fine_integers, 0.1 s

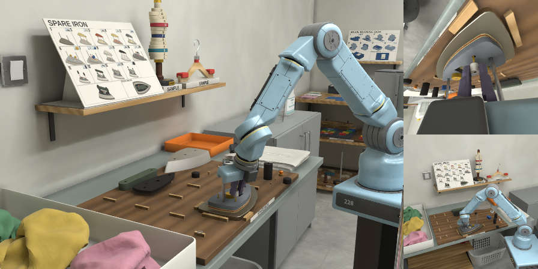R 517 -231 86, -10 -32 -94, 97 -25 -1, 14. Base. Camera 1424 517 513, -69 -69 -22, -70 71 0
51741,-23103,8574,23007,17840,-4126,1385,0,0,0

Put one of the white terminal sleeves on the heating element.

51670,-23173,8074,23011,17831,-4130,937,3,5,-2
